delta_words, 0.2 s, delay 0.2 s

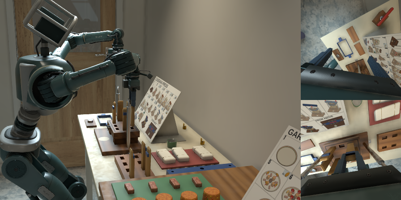R -75 439 1604, 1 100 -1, 27 -1 -96, 27. L -185 352 2031, 0 100 0, 92 0 -39, 110. Base. Camera 658, 1 26 97, 100 -3 0

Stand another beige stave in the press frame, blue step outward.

R left 2 down 15 away 1 ccw 1 close 10 L right 0
